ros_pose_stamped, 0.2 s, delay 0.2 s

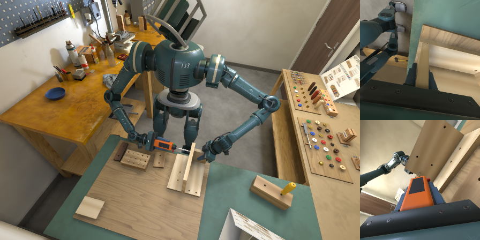R 347 32 106, 1 100 0, 66 -1 -75, 42. L 348 235 76, 1 -49 -87, 100 1 0, 18. Base. Camera 907 216 978, -66 -14 -74, -26 96 5
right_pose: {position: {x: 0.3466, y: 0.0318, z: 0.1060}, orientation: {x: -0.663, y: -0.245, z: -0.252, w: 0.661}}
right_gripper: {position: 0.0418}
left_pose: {position: {x: 0.3485, y: 0.2355, z: 0.0756}, orientation: {x: 0.681, y: 0.687, z: -0.178, w: 0.181}}
left_gripper: {position: 0.0177}
base: {forward: 0.0000, left: 0.0000, turn_left: 0.000}

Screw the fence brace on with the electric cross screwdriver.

right_pose: {position: {x: 0.3442, y: 0.0521, z: 0.1081}, orientation: {x: -0.666, y: -0.240, z: -0.240, w: 0.664}}
right_gripper: {position: 0.0318}
left_pose: {position: {x: 0.3454, y: 0.2251, z: 0.0610}, orientation: {x: 0.685, y: 0.682, z: -0.182, w: 0.178}}
left_gripper: {position: 0.0004}
